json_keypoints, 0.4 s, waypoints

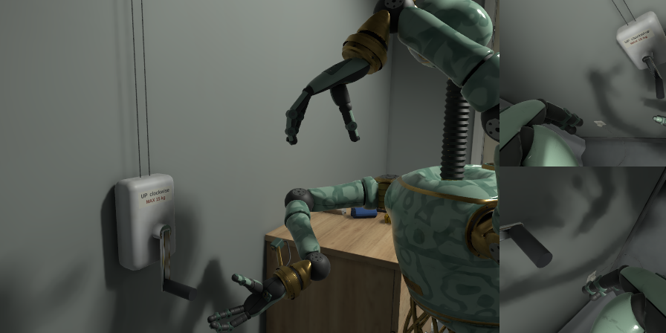R 522 15 1026, 87 36 34, 39 -8 -92, 81, tips 5 -9 103, 17 88 105, 3 89 105. L 382 122 1328, 0 0 -100, -100 0 0, 81, tips 13 10 103, 18 -89 104, 3 -89 105. Camera 596 645 1367, -19 -97 -15, -98 19 0
{"right": {"points": [418.3, -28.1, 985.2, 502.6, 18.9, 1072.4, 542.3, 11.2, 980.3], "thumb": [4.6, -9.4, 102.6], "index": [17.5, 87.8, 104.7], "middle": [3.4, 89.4, 104.8]}, "left": {"points": [382.2, 122.1, 1447.9, 331.7, 122.2, 1328.0, 432.3, 122.5, 1327.9], "thumb": [12.7, 10.3, 103.3], "index": [17.8, -89.0, 104.3], "middle": [3.5, -89.5, 105.3]}}

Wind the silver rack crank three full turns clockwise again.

{"right": {"points": [401.3, -16.4, 990.7, 484.9, 30.3, 1078.8, 525.2, 23.0, 986.9], "thumb": [4.7, -9.5, 102.8], "index": [17.5, 89.4, 104.0], "middle": [3.4, 89.6, 104.8]}, "left": {"points": [381.5, 122.4, 1448.2, 331.2, 122.4, 1328.3, 431.8, 122.7, 1328.2]}}
